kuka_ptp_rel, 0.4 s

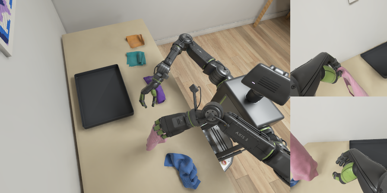R joints 107 76 -101 120 82 -36 73, 486 -202 936, 13 70 -70, 99 -13 6, 28, tips 15 26 125, 21 68 126, 4 68 125, -13 69 122, -27 71 109. L joints 148 22 -113 90 100 -58 74, 519 14 1156, 26 -27 -93, -96 -1 -27, 0, tips 15 -43 122, 21 -56 125, 4 -55 124, -12 -52 121, -28 -53 110. Torso joints 257. Base. Camera 669 256 1835, -17 -49 -85, -95 32 0

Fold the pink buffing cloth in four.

R: GRIP(28.1)
